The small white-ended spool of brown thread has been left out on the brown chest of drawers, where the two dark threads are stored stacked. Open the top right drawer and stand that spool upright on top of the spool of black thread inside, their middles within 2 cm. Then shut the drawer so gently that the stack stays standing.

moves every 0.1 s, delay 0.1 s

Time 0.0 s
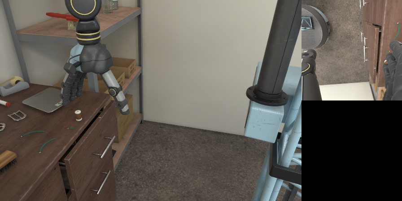C530 R463591410500600500409500541152t500408676i530590678m500590678r470590678e553450422

hold
R501502502500500501500t500503500i500497500m500497500r500497500
R503507505499500503500t500507500i500493500m500493500r500493500
R506516510499500506500t500510500i500490500m500490500r500490500
R509525517498500509500t500511500i500489500m500489500r500489500
R510534522497500513500t500509499i500490499m500490499r500490499
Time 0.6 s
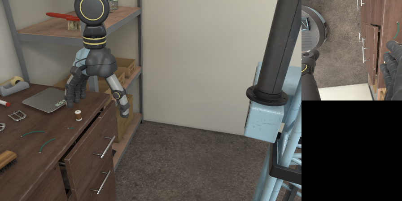C530 R465596413494600499409495540142t500416677i530581679m500581679r470581679e554450424

R512541526496500515500t500508499i500490499m500490499r500490499
R514544527496500516500t500506500i500490500m500490500r500490500
R515545528496500516500t500506500i500489500m500489500r500489500
R515545528497500517500t500507500i500488500m500488500r500488500
R514545528498500517500t500508500i500488500m500488500r500488500
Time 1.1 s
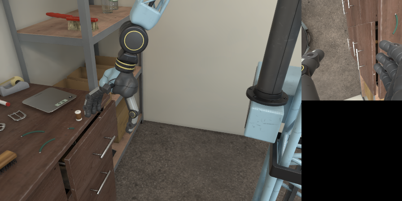C530 R471620428465593492414471541113t500428676i530563678m500563678r470563678e554457439

R513545527501500517500t500509499i500489500m500489500r500489500
R514545527504500516500t500509499i500489500m500489500r500489500
R513544525508499515500t500509500i500488500m500488500r500488500
R512543525511500514500t500510500i500488500m500488500r500488500
R511543525513500513500t500511500i500488500m500488500r500488500
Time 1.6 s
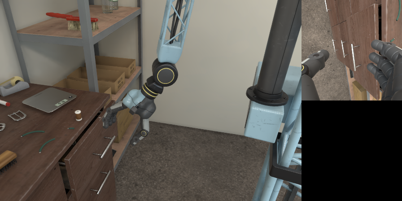C530 R476641441443582497423448537087t500438676i530548678m500548678r470548678e543469441

R509543525513500512500t500511500i500488500m500488500r500488500e461555495
R505543524512501512500t500510500i500488500m500488500r500488500e464561498
R499541522512501512500t500510500i500489500m500489500r500489500e474563509
R494538519512501511500t500511500i500495500m500495500r500495500e485561520
R490533516512501511500t500512500i500496500m500496500r500496500e488557516
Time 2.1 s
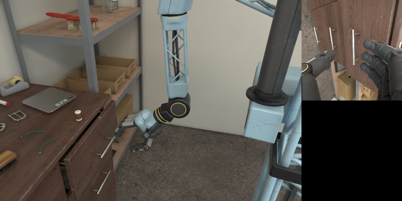C530 R478662453427567513437426524056t500452676i530531678m500531678r470531678e525498441

R489526512510500510500t500512500e488549506
R490517506507500507500t500512500
R493509503504500504500t500505499i500496500m500496500r500496500
Rt500501500i500499500m500499500r500499500
Rt500502500
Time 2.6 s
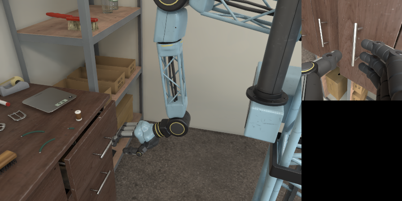C530 R473672458419555520447416514038t500466676i530527678m500527678r470527678e521519445

Rt500506499i500499499m500499499r500499499
Rt500514496i500494498m500494498r500494498
R499501501t500502500i500497500m500497500r500497500
R495502503t500502501i500497501m500497501r500497501
R489504506t500501502i500498501m500498501r500498501
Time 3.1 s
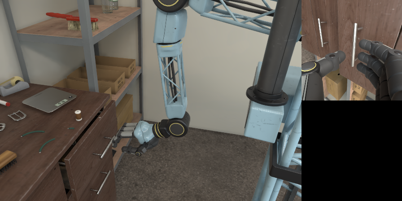C530 R472672458419555521447416514027t500473674i530524677m500524677r470524677e520519445

R482508509i500497501m500497501r500497501
R477512511t500504500i500497500m500497500r500497500
R473514511t500503499
R474514510t500509497i500495498m500495498r500495498e495516496
R479513507t500502500i500499500m500499500r500499500e495514495
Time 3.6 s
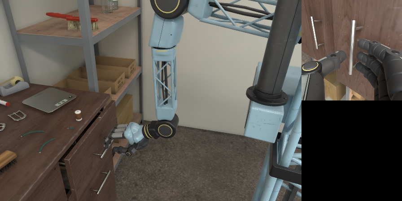C530 R461678464419555521447416514022t500476675i530521678m500521678r470521678e520524446

R485509504t500503500i500498500m500498500r500498500
R491506503t500498502i500502501m500502501r500502501
R496503501
R499501500
Rt500499500
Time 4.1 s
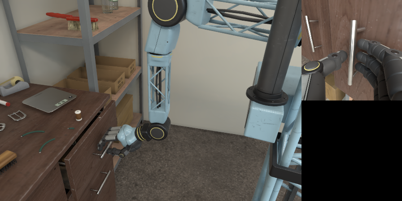C530 R455682465419555521447416514019t500478676i530520678m500520678r470520678e518529445

Rt500503500i500497500m500497500r500497500
Rt500505500i500495500m500495500r500495500
Rt500505500
Rt500505500i500495500m500495500r500495500
Rt500505500i500495500m500495500r500495500
Rt500505500i500495500m500495500r500495500
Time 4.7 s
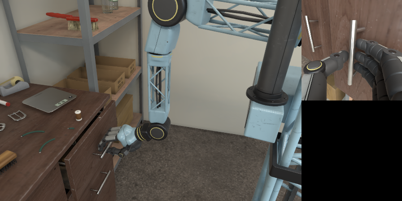C530 R455682465419555521447416514009t500483676i530515678m500515678r470515678e518529445

Rt500505500i500495500m500495500r500495500
Rt500501500i500495500m500495500r500495500
Rt500503498i500499499m500499499r500499499
Rt500514494i500494497m500494497r500494497
Rt500524488i500490495m500490495r500490495
Rt500527485i500487494m500487494r500488494
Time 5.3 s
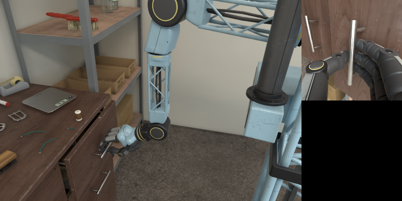C530 R455682465419555521447416514000t500487676i530509678m500509678r470509677e518529445

Rt500524486
Rt500523487i500490496m500488495r500490496
R505495499i500493497r500494498
R509495498t500523487i500496498r500496499
R517495496t500524487i500495498m500486494
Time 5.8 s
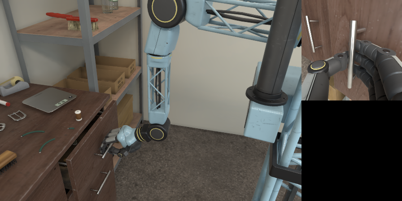C530 R455683465419555521447416514000t500491674i530502675m500509677r470501674e518530445

R524495494
R533495492
R539495490m500485494r500495498e502497503
R545495488t500524486i500494497
R548495488
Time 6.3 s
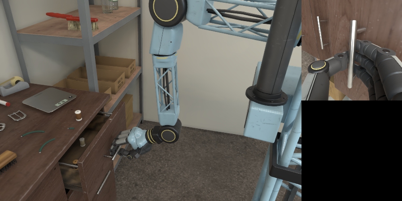C530 R468683462419555521447416514000t500492674i530502675m500509678r470502675e519530447

R550495487t500525486
R549495488e503507505
R546495489e503508505
R541495490
R534495492
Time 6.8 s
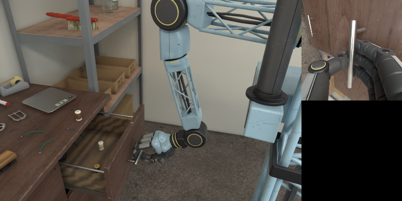C530 R492683456419555521447416514000t500491675i530502675m500509678r470501675e521533450

R527495494t500525486i500493496r500493496
R519495496
R513495497
Ri500494497
hold
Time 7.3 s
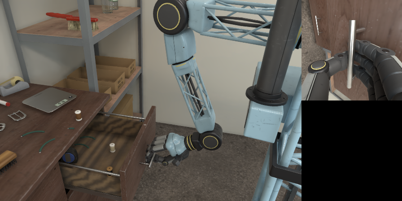C530 R504683453419555521447416514000t500491675i530500674m500509678r470499674e523537453

Rr500495498
hold
Rt500518491i500496499m500489496r500497499
Rt500505498i500499500m500497499r500499500
R503496500500500498500t500499500i500501500m500501500r500501500
R503496500500500497500
R504497499499500495500t500501499i500502500m500501500r500502500
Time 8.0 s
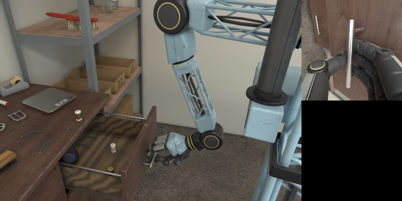C530 R504682453419555521447417514000t500487676i530500675m500509678r470499674e523537453

R504498499498500494500m500502500e497485493
R504498499498500493500t500501498i500503499m500504500r500504499
R504498498498500492500t500496498i500511501m500507500r500511501
R505498498498500491500t500491498i500517501m500510500r500517501
R505497498498500491500t500488499i500521502m500510500r500521502
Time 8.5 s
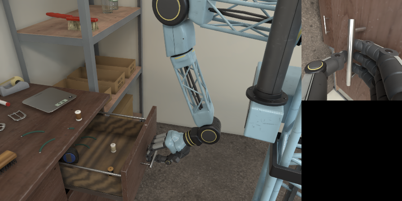C530 R506682452426564519438423516008t500483676i530509675m500514678r470508675e522529450

R504496498497500491500t500495499i500508502m500501500r500509502
R505494499498501493500t500498501i500503502m500501500r500504502
R508490498498501495500t500497501i500502501m500503500r500502501
R512480497497502496500t500494501i500506500m500508500r500506500
R514470497496503495500t500492500i500509500m500510500r500508500e506461491
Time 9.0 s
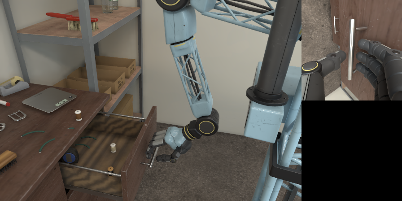C530 R509679451435574517429432520023t500475676i530522678m500521678r470522678e522518448

R512462497496504494500t500494500m500508500e500450472
R507458497496504493500e501445463
R501457498495504493500e511440471
R496458501495504494500r500501500e521440481
R492459502496504493500e526441482
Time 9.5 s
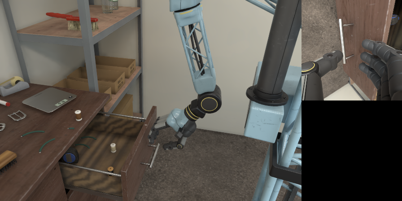C530 R514658450444581515424442530038t500468676i530530678m500530678r470529678e525493437

R484458503495504492500e525442471
R476457504495505492500e528444471
R467460507496507491500e531451481
R460465509496508490500e530462491
R453471510496509490500
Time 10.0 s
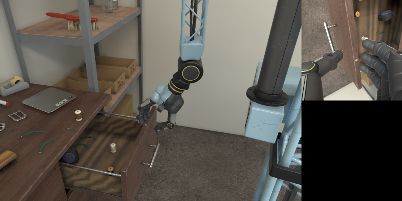C530 R502637452458590513421456542039t500468676i530530678m500530678r470530678e540464425

R449478510497509490500
R447484511498509491500
R446488511498508492500
R445490511498507492500
R445491511498507493500
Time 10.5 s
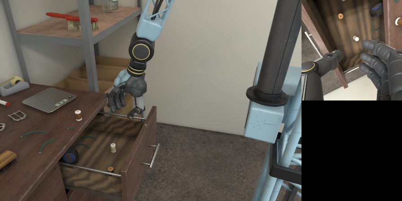C530 R475627458476596514423472557039t500468676i530530678m500530678r470530678e545459427

R445493511498507493500
R445495511498507493500
R447496511498507493500
R450497511499508493500e475539507
R454498511499507493500
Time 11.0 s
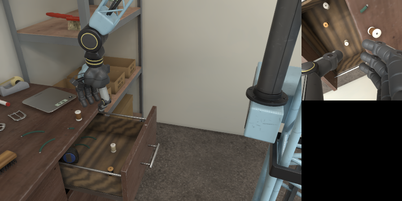C530 R446624464492599512428486568039t500468676i530530678m500530678r470530678e534474431

R458500511499507494500
R465501509499506495500
R475501506499504497500
R486500504500502499500
hold
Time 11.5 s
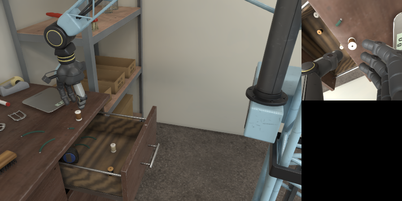C530 R428625468503600509434495575039t500468676i530530678m500530678r470530678e522496434

hold
R501500500500500500500
R500500500
hold
R500500500
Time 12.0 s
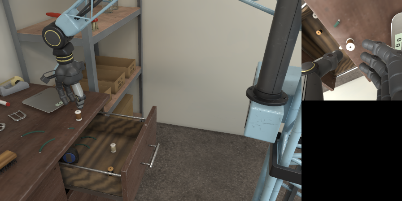C530 R427625469503599510435495576039t500468676i530530678m500530678r470530678e521498433

R501504500
R501509500
R500515499
R500519499
R500522500
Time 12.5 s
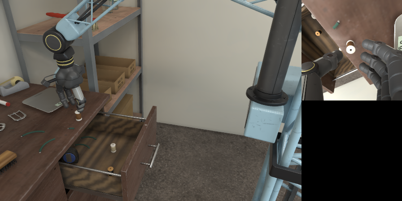C530 R427629468503599509435495576039t500468676i530530678m500530678r470530678e520501433

R501521500t500503500i500497500m500497500r500497500
R500516500t500505500i500495500m500495500r500496500
R500511500r500496500
R500506500t500502500i500499500m500499500r500499500
R501503500i500499500m500499500
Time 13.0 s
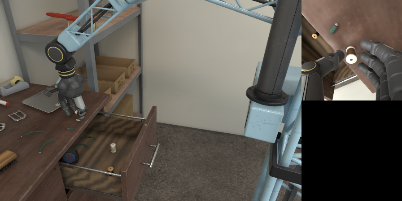C530 R427638468504599510435495576031t500472676i530526678m500526678r470526678e518507434

Rt500501500r500500501
Rt500502500i500498500m500498500r500499500
Ri500498500m500498500r500498500
Rt500505500i500495500m500495500r500494500
Rr500491500
Rt500504500i500495500m500495500r500495500
Rt500504500i500495500m500495500r500495500
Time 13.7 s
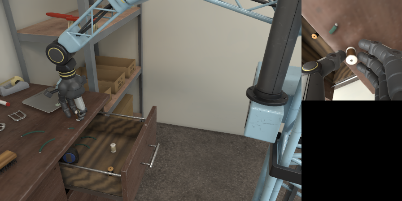C530 R427639468503599510435495576023t500476676i530522678m500522678r470522678e518507434

Rt500504500i500495500m500495500r500496500
Rt500504500i500496500m500496500
Rt500501500i500499500m500499500r500499500
Rt500502499i500499499m500499499r500499499
Rt500502499m500498499r500498499
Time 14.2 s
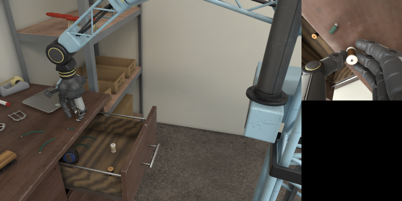C530 R427639468503599510435495576013t500481676i530516678m500517678r470516678e518507434

Ri500499500
hold
hold
R500496500
R501492499
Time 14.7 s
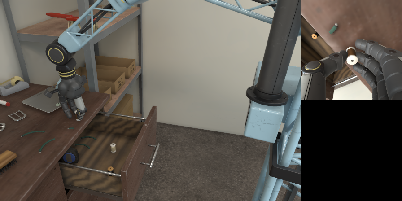C530 R427639468503599510435495576012t500481675i530515678m500517678r470514677e518507434

R503483497
R507476494
R515474488501500500500
R523477482
R530485475
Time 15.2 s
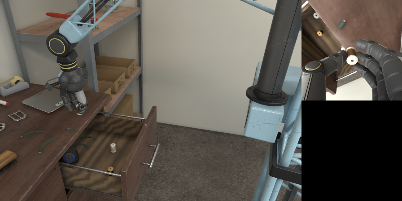C530 R432629465503599511435494576012t500481675i530515678m500517678r470514677e521497432

R535496471500500500500
R537508469
R536516470501500500500
R533524474
R529531477
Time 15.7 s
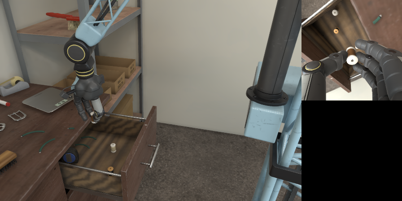C530 R450631450502599512435492575012t500481675i530515678m500517678r470514677e527480424

R524538481500500500500
R519543485
R513546489501500500500
R509547493
R505544496
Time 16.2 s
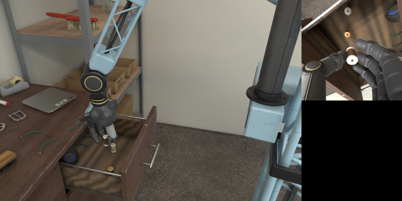C530 R460653442502599513435491575012t500481675i530515678m500517678r470514677e521486419

R503538498500500501500
R501527499
R501517499
R500507500
hold
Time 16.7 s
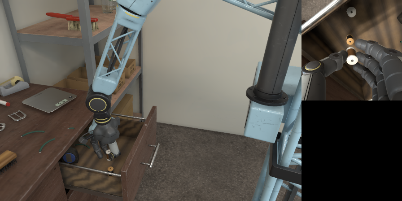C530 R461669441502599513435491575012t500481675i530515678m500517678r470514677e515499418

hold
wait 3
R501503500
R501508500
R500516500501500500500
R500521500
